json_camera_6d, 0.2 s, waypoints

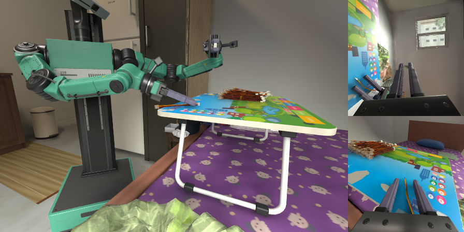R 60 -49 557, 93 37 9, 0 23 -97, 40. L 134 -226 522, -16 36 -92, -2 -93 -36, 12. Camera 835, 0 -97 -23
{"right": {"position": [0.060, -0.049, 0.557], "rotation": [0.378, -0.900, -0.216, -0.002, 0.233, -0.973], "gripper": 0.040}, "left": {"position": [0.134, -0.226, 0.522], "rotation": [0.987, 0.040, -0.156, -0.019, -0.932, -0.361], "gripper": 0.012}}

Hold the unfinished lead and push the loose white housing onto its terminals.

{"right": {"position": [0.059, -0.045, 0.557], "rotation": [0.378, -0.900, -0.216, -0.003, 0.232, -0.973], "gripper": 0.040}, "left": {"position": [0.135, -0.226, 0.522], "rotation": [0.987, 0.040, -0.156, -0.019, -0.933, -0.361], "gripper": 0.000}}
